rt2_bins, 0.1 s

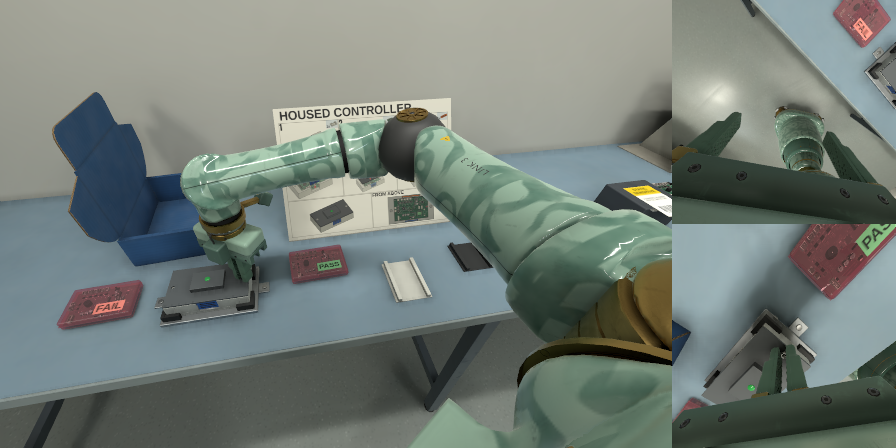R 547 -136 55, 0 -1 -100, -89 -46 0, 8. L 456 242 242, 0 0 -100, 0 -100 0, 110. Base. Head -39 41. Camera 158 -52 496, 58 -47 -66, -63 -78 0

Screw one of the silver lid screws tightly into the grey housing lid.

0 128 128 128 128 128 149 202 128 128 128 128 128 128 0 128 128 128 128 128
